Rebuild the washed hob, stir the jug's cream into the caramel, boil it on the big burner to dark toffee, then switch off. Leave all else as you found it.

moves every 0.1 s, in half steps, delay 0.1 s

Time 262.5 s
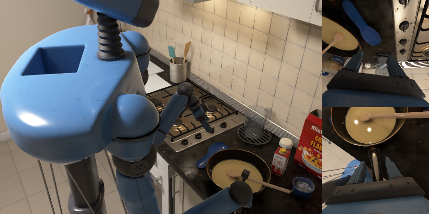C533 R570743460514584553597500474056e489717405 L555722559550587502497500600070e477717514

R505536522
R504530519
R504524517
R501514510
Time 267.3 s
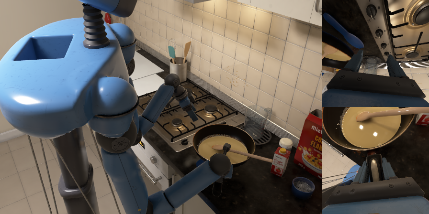C533 R557732488515580559597501474039e477716431 L540722581550587502497500600070e461717538

B480537500
B479539500
B477541500
B477542500
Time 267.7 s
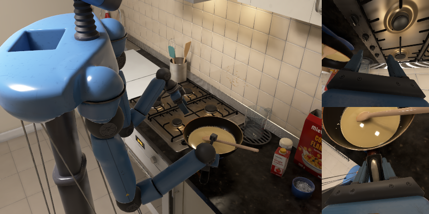C533 R547732504516579560597500474039e466716447 L530722597550587502497500600070e451717554

B476543500
B476544500
B475545500
B475545500
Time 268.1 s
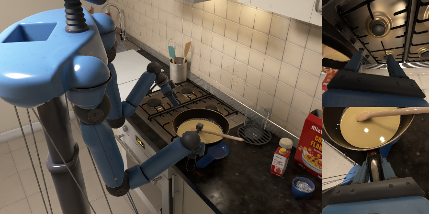C533 R533732524516579560597500474039e454716465 L516722617550587502497500600070e439717572

B475546500
B475546500
B475546500
B475546500
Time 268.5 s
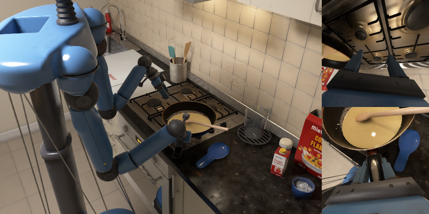C533 R521732544516579560597500474039e442716484 L504722637550587502497500600070e426717592

B475545500
B475544500
B476544500
B477544500
